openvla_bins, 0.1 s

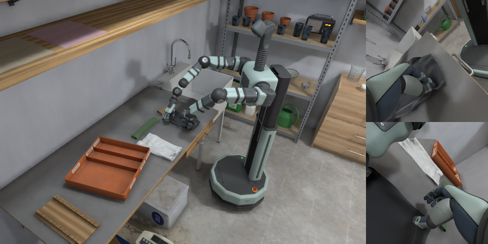R -93 -26 1864, -3 78 62, -59 49 -65, 46, tips 13 10 104, 18 69 106, 4 69 105, -11 68 103. L 46 39 1829, -1 78 63, -34 59 -74, 0, tips 8 -37 103, 17 -38 104, 1 -45 106, -10 -37 101. Base. Camera 2039, 3 -78 -62

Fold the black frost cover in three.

128 130 128 128 128 128 146 128 128 128 128 128 128 128 128 128 128 128 128 128 128 128 128 128 128 0 128 128 128 128 128 128 128 128 128 128 128 128 128 128 128
